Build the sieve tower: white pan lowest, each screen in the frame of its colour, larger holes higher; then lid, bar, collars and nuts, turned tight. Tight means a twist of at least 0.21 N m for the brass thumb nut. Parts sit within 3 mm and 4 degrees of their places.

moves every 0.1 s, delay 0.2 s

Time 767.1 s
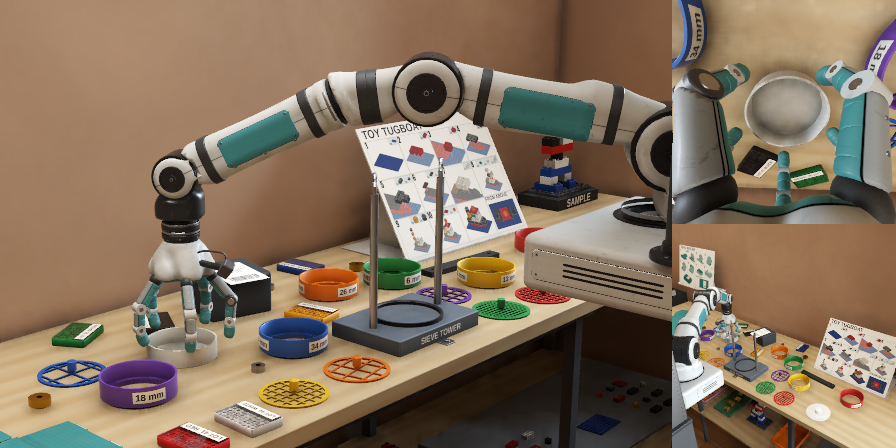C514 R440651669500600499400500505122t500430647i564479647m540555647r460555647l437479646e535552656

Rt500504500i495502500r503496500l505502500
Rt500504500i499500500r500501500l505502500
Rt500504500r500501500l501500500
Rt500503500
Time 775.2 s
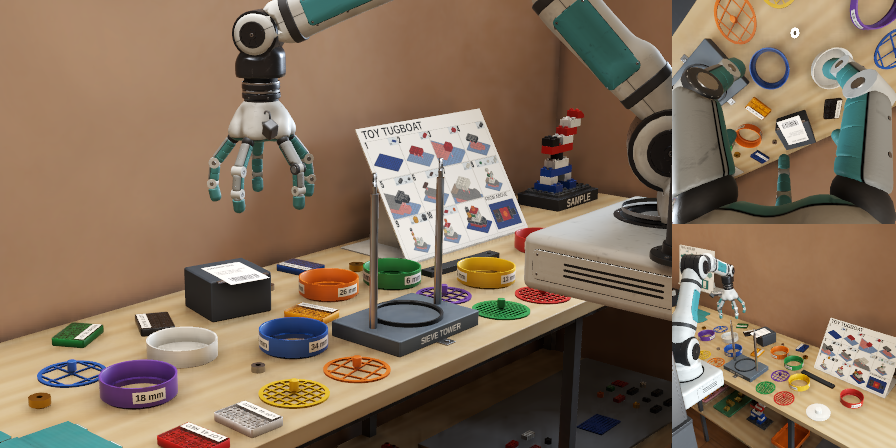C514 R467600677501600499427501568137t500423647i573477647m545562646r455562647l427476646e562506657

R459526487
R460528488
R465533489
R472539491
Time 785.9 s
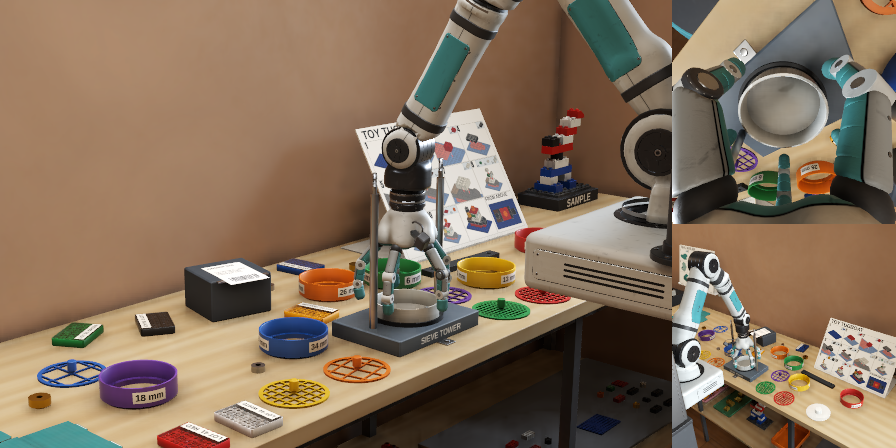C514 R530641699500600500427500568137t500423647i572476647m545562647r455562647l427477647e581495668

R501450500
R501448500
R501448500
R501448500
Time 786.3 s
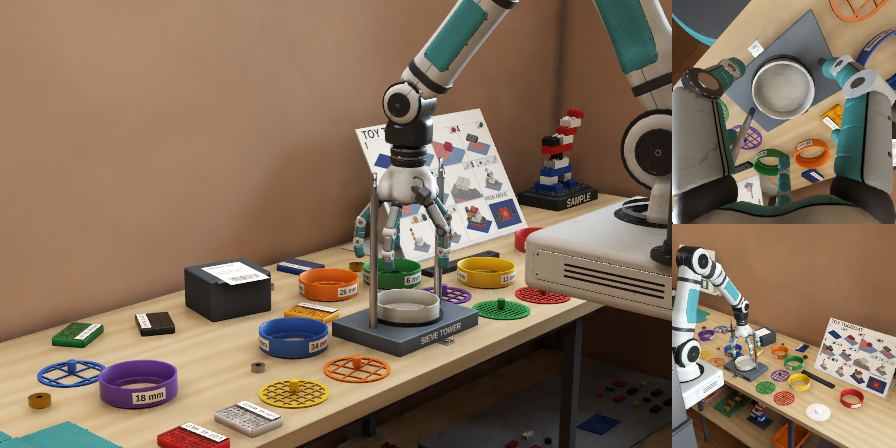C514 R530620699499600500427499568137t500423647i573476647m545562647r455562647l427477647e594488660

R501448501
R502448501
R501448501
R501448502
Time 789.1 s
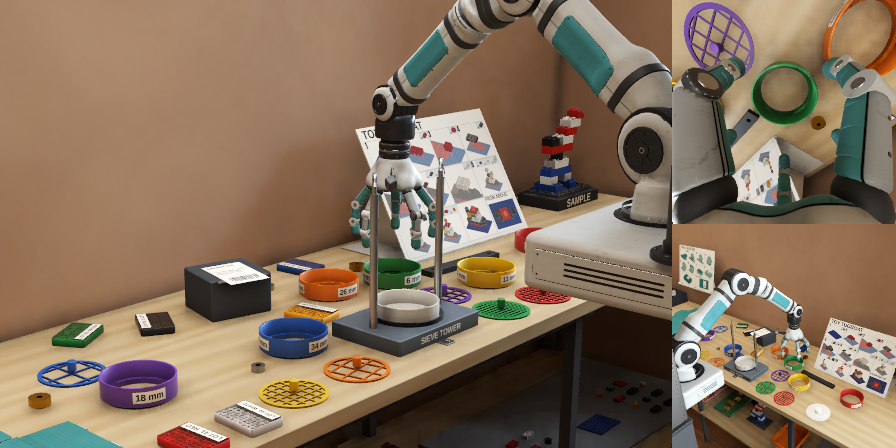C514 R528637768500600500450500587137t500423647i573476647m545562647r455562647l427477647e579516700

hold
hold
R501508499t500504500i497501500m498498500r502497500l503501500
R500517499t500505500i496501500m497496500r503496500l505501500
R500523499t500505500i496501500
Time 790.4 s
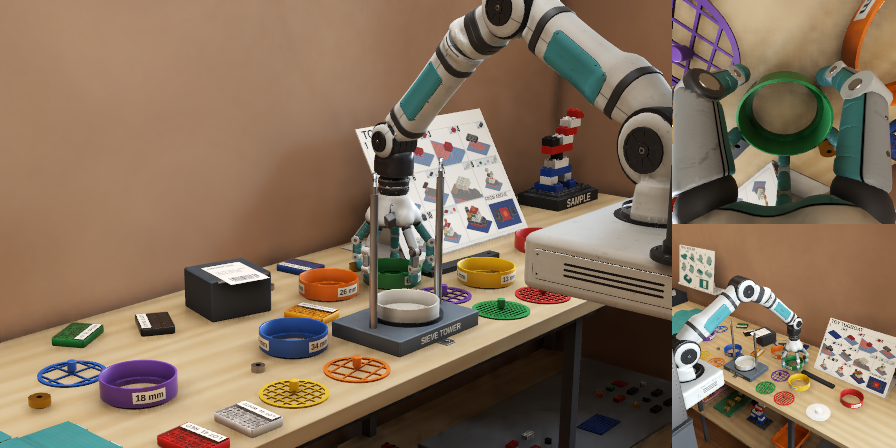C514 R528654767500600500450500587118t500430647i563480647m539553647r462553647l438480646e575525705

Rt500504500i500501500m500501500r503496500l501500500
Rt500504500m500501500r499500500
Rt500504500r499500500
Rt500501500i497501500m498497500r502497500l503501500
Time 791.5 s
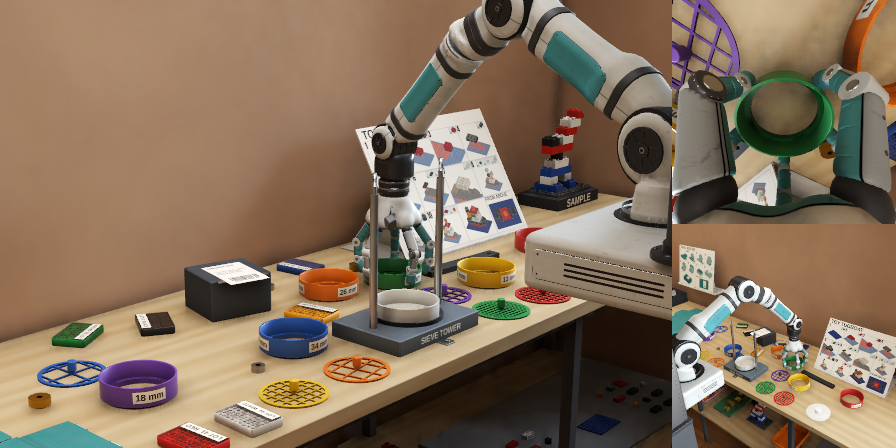C514 R528654767500600500450500587107t500438647i560480647m537550647r465549647l442481646e575525705

R501467498500499500500
R501457494500498500500
R501450488500497500500
R501449481500496500500
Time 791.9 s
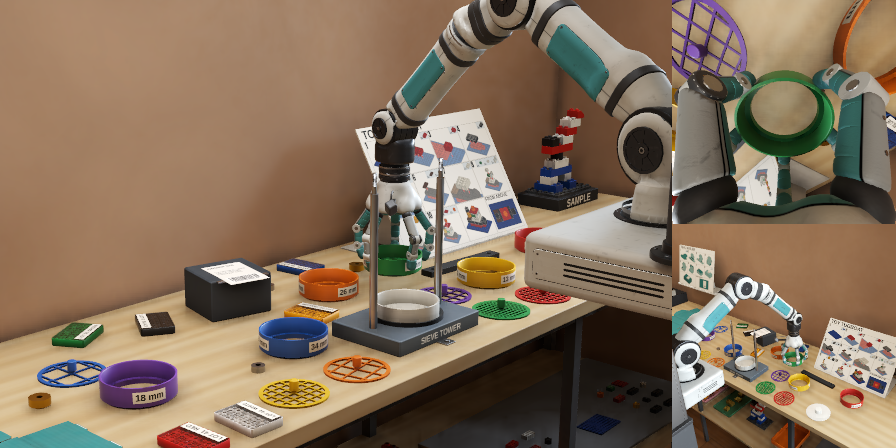C514 R528643767500600500449500586107t500438647i560480647m537550647r465549647l442481646e578517701

R501451476500496500500
R501454472500496500500
R502455469499496500500
R502456468499496500500i484507499m489487499
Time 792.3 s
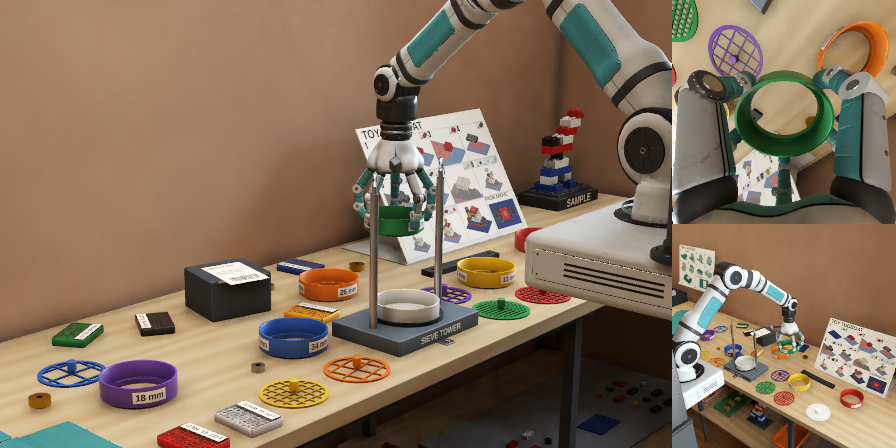C514 R528621758500600501444499583107t500438647i560481647m537550647r465549647l442481646e584503688

R502456468499495500500
R502455469499495499500
R502455469500496499500
R502456468500496500500
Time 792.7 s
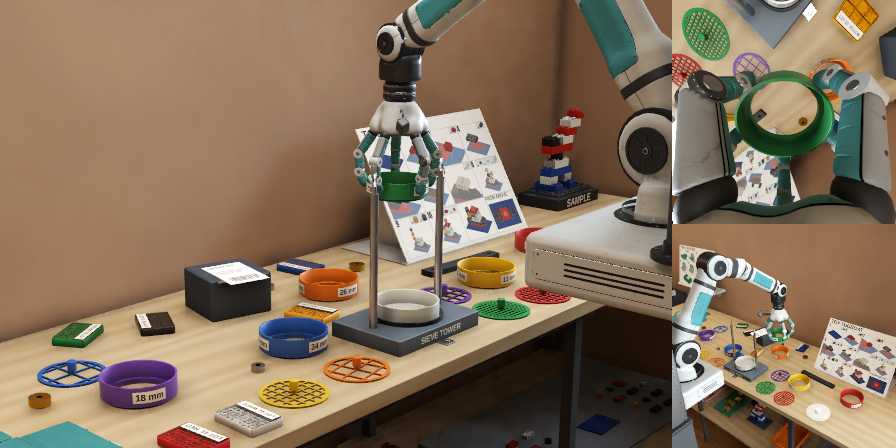C514 R529601744500600500438500579107t500438647i560481647m536550647r464549647l442481646e592493675

R502458466499496500500
R502460465499496500500
R502462462499496500500
R502468457499496500500
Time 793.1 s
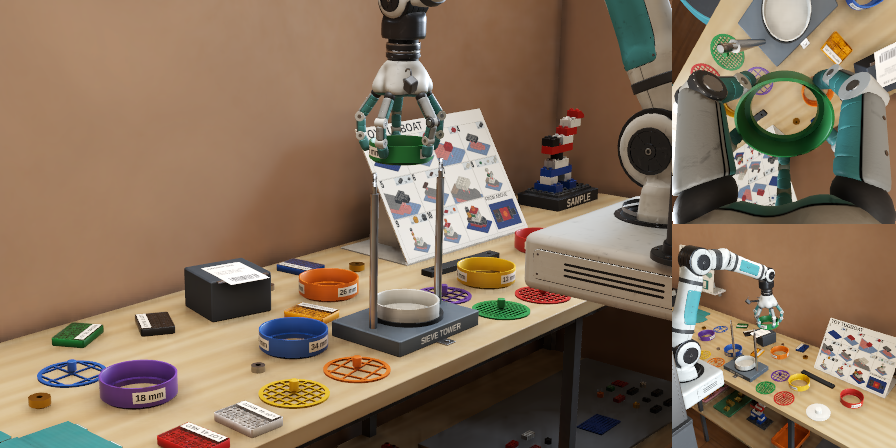C514 R529582729500600500434500575107t500438647i560481647m536550647r464549647l442481646e601486662

R503478454500496500500
R503497453500496500500
R502516457499496500500
R502534472
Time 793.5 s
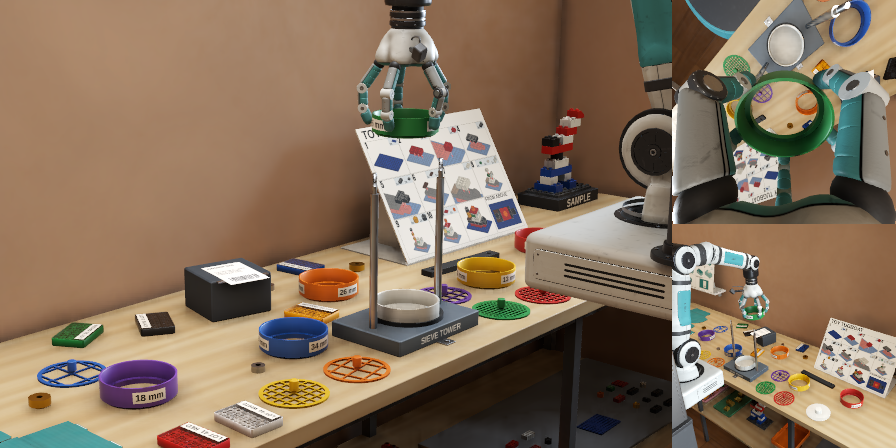C514 R530571712500600501430499571107t500438647i560481647m536550647r464549647l442481646e609483653

R501547488499499500500
R501553497
R501553500
R501553501
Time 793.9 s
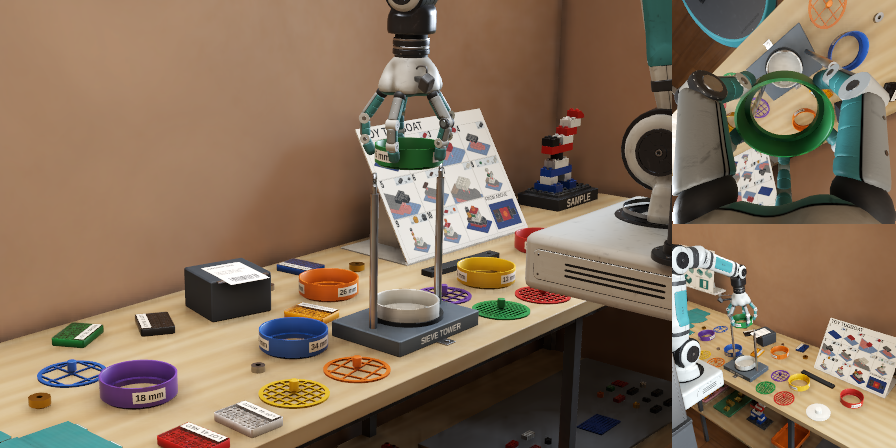C514 R530588699500600500427500568107t500438647i560481647m536550647r464549647l442481646e608483652

R502552500
R502550500
R501545500i484508499r510485498l516507499
R501534500
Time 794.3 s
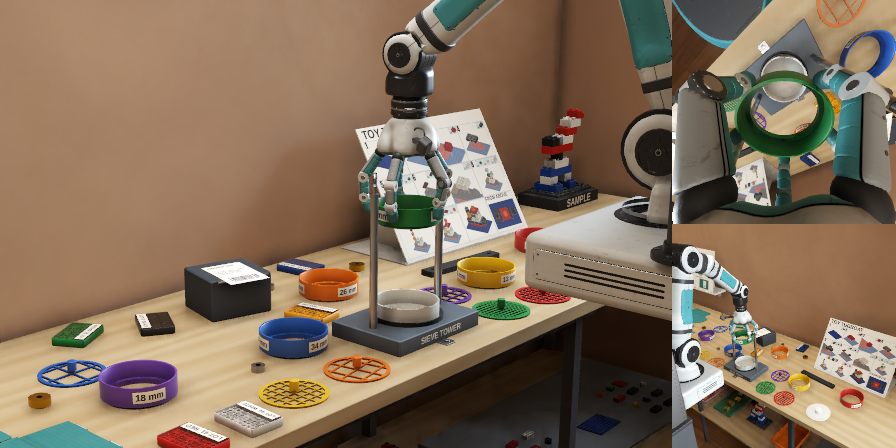C514 R530612699500600500427500568107t500438647i560481647m536550647r464549647l442481646e597487659

R502523500
R502511500
hold
hold
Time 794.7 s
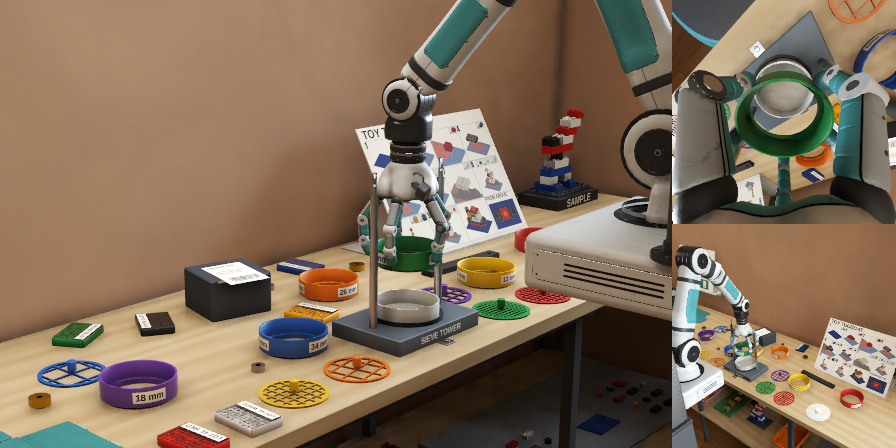C514 R530626699500600500427500568107t500438646i560482647m536550647r464549647l442481647e590490663

hold
hold
R502507500i484507499m491486499r511486499
R502516500
R502522500
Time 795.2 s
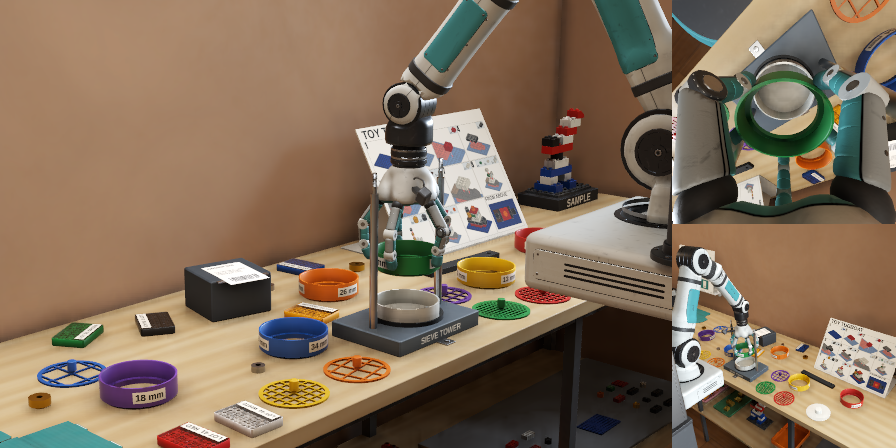C514 R530626699500600500427500568107t500438646i560482647m536550647r464549647l442481647e590490663

R501524500
R501520500
R501513500
R502509500
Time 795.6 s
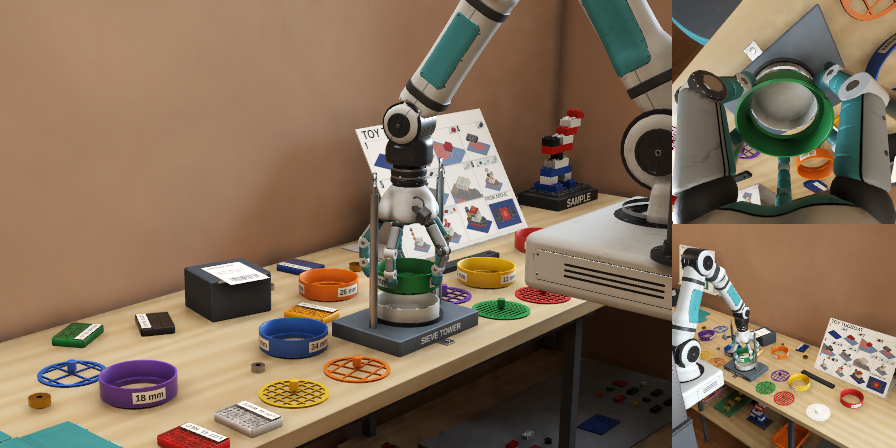C514 R530637699500600500427500568107t500438646i560481647m536550647r464549647l442481647e583494667

R502508500
hold
R501500500
hold
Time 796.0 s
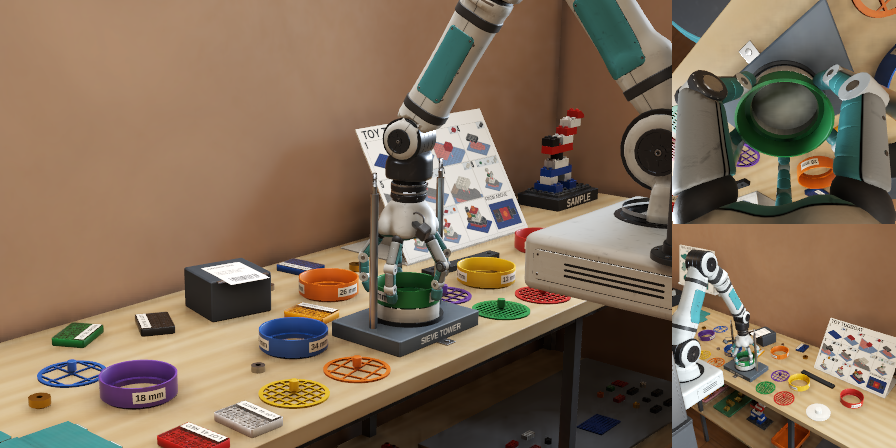C514 R530641699500600500427500568107t500438646i560481647m536550647r464549647l442481647e581495668

hold
Rt500505500i492503500m495493500r506492500l508504500
Rt500501500i500500501m500500501r500500501l500500501
Rt500499500i501500500m500501500r500501500l499500500
hold
Rt500499500i501500500m500500499r500500499l499500500
Rt500499500m501500500r499500500
Rt500495500i505498500m503504500r497504500l495498500
Rt500494500i505498500m504505500r496505500l494498500
Ri504498500m503503500
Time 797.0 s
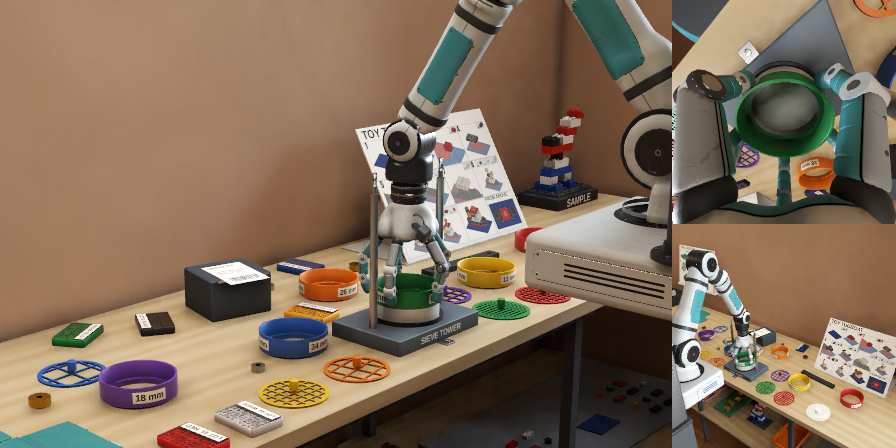C514 R530641699500600500427500568112t500436646i562481647m538552647r463552647l439480647e581495668

Rt500498500i501499500m501501500
hold
hold
R501496500
R501491500
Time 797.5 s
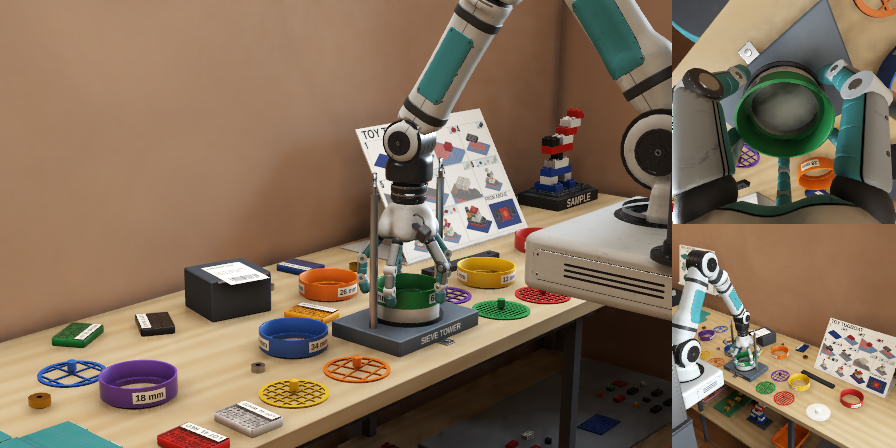C514 R530641699500600500427500568123t500431647i566479647m541556647r459556647l434479647e581495668

R501486500
R501480500
R501478500
R502481500
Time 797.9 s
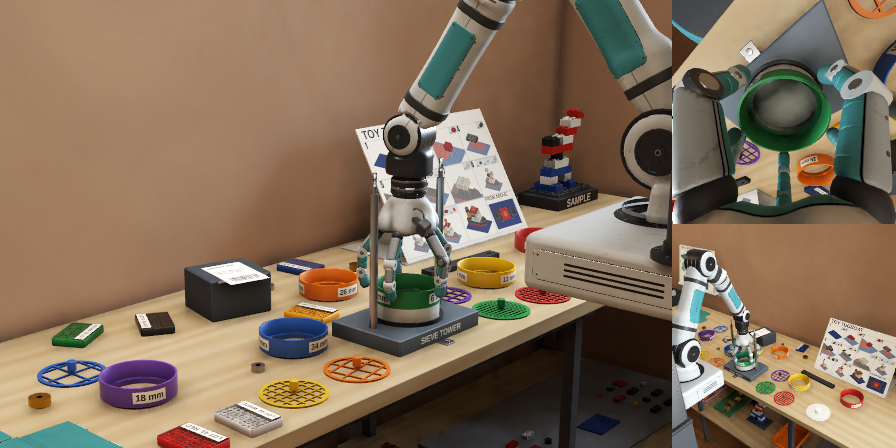C514 R530637699500600500427500568123t500431647i566479647m541556647r459556647l434479647e585493666

R501488500
R501495501
hold
hold
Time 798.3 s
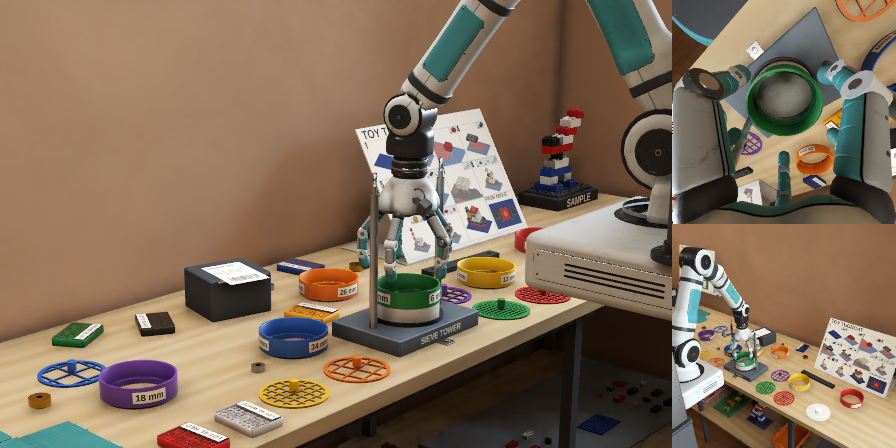C514 R530630699500600500427500568123t500431647i566479647m541556647r459556647l434479647e588491664

hold
hold
R501488500t500505500i498501500m498497500r502497500l502501500
R501476500t500509500i494502500m496495500r504495500l506502500
R502463500t500511500i491503500m494492500r506492500l509503500
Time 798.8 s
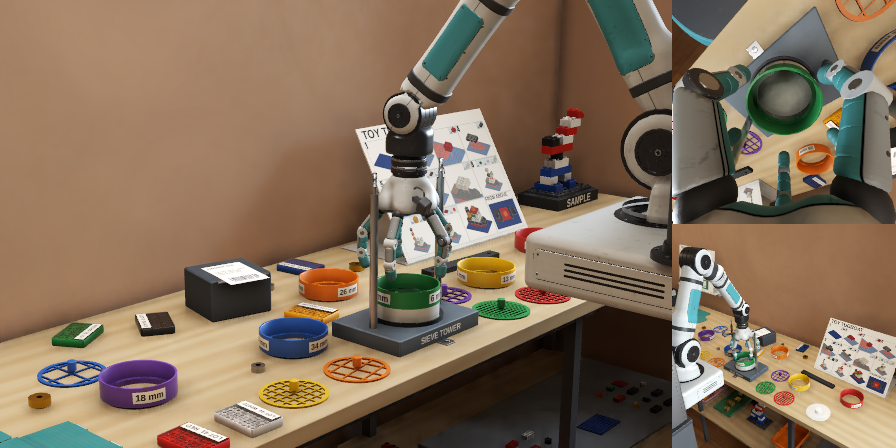C514 R530630699500600500427500568122t500431647i566479647m541556647r459556647l434479647e589490663

R502454500t500509500i490503500m493491500r507491500l511503500
R501448500i489503500m493491500r507491500l511503500
R500446500t500503500i489503500m493491500r507490500l511504500
R501445500t500504500i489503500m493491500r507490500l511504500
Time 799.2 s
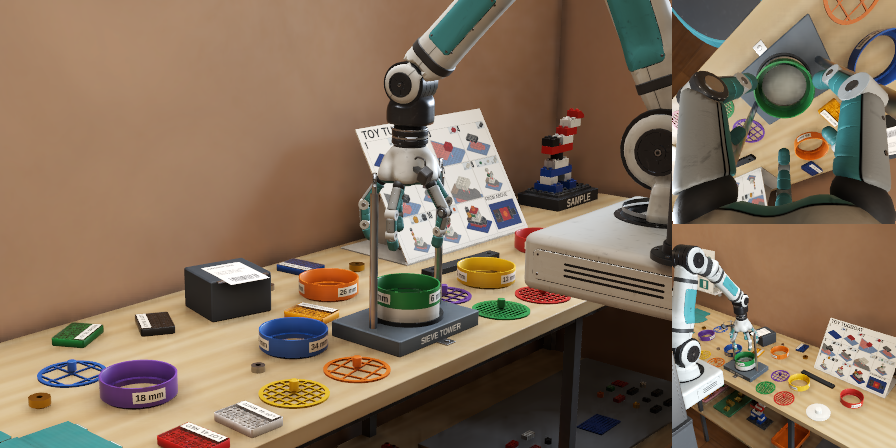C514 R530612699500600500427500568100t500443647i557482647m534547647r466547647l444482647e600485657

R502446500t500506500i489504500m493490500r507490500l511504500
R503446502t500509500i489504500m493490500r507490500l511504500
R507448504t500510500i489504500m493490500r507491500l511504500
R521460512t500511500i494502500m497496500r503496500l506502500
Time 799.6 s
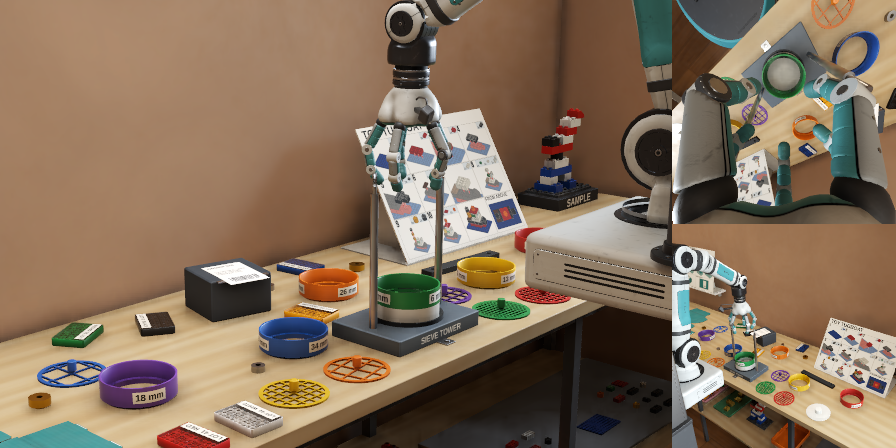C514 R530588699500600500427500568078t500448647i544486647m526536647r474536647l457486647e611483650

R535474520t500511500i494502500m497496500r503496500l505501500
R544488525t500502500i495501499m497496499r503496499l505501499
R547500526t500504498i489503497m494491497r506491497l511503497
R545512526t500502500i499500500m500499500r500499500l501500500
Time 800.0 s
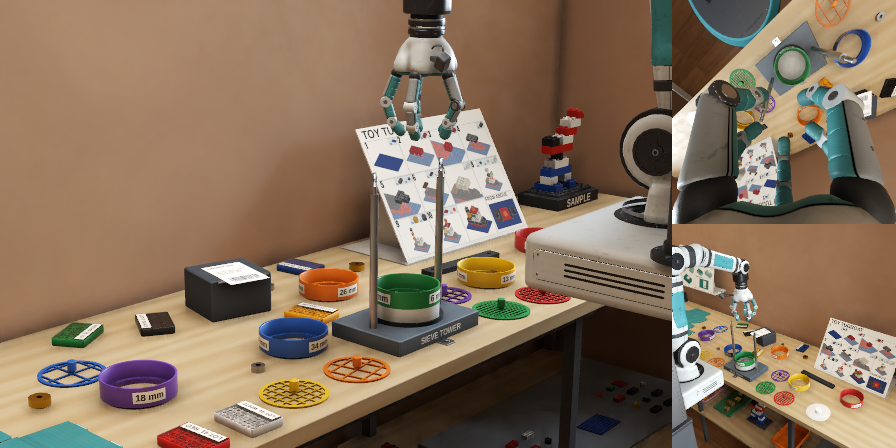C514 R539573704499600500427500568060t500460647i536488647m522530647r478530647l464489647e618482646

R543522525t500503500i498501500m499499500r501499500l501501500
R538532522t500506499i495502498m497496498r503496498l505502498
R532540519t500501501i503499501m502503501r498503501l497499501
R526545515t500500501i504499501
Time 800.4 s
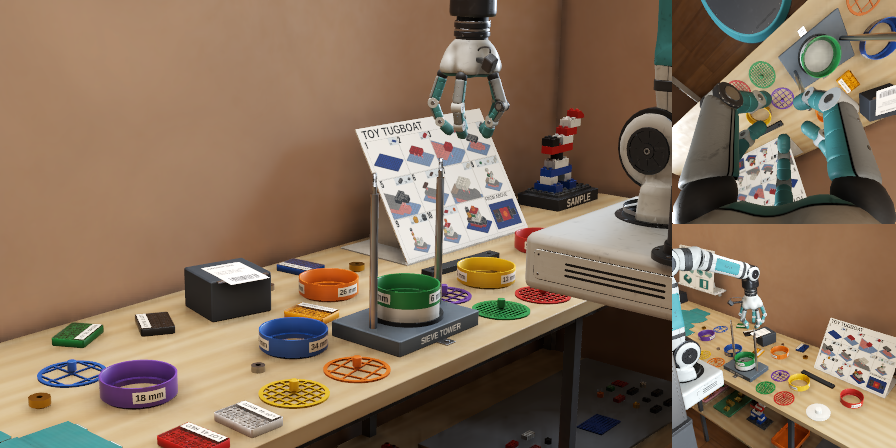C514 R560579716499600499427500568050t500464646i530490646m519526646r481526646l470490646e621482643

R521548512t500499501
R517551509
R513552507l499500500
R509553505
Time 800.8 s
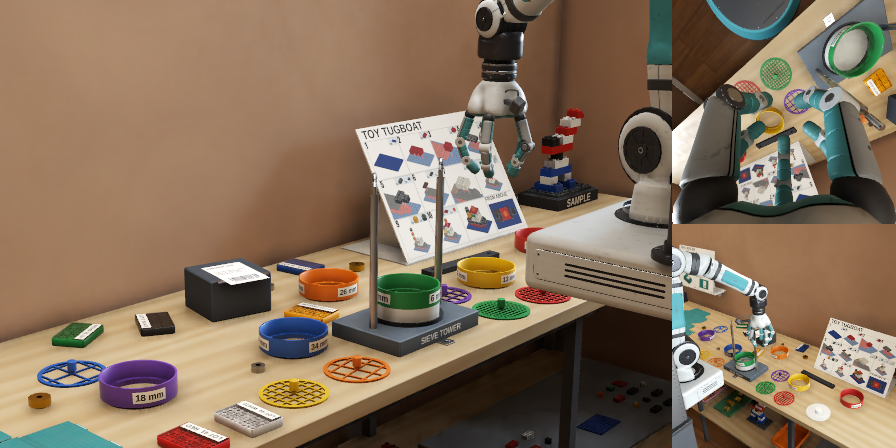C514 R571600723500600499427500568053t500465647i532489647m520528647r480528647l467489647e616483652

R506552503
R504550501
R502546501
R502536500
